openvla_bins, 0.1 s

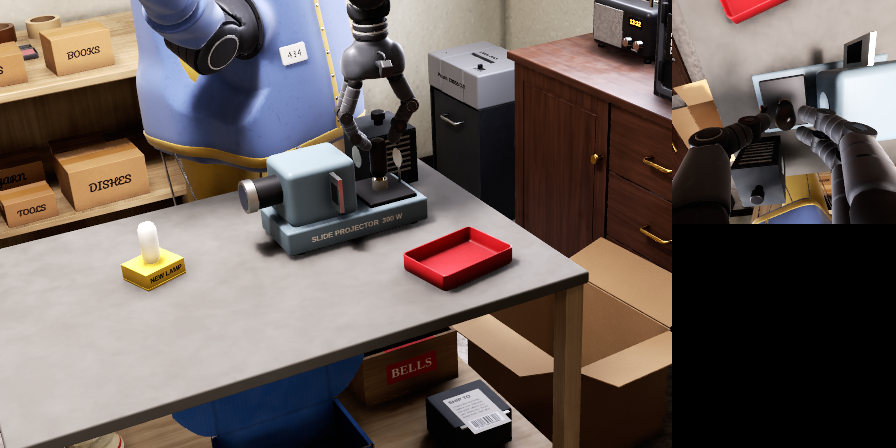R 74 -157 1850, 8 90 43, -97 16 -15, 33, tips 0 -29 177, 15 27 178, -15 27 178. Camera 824, -8 -90 -43

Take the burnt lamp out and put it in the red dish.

128 129 128 131 161 144 55 128 128 128 128 128 128 128 128 128
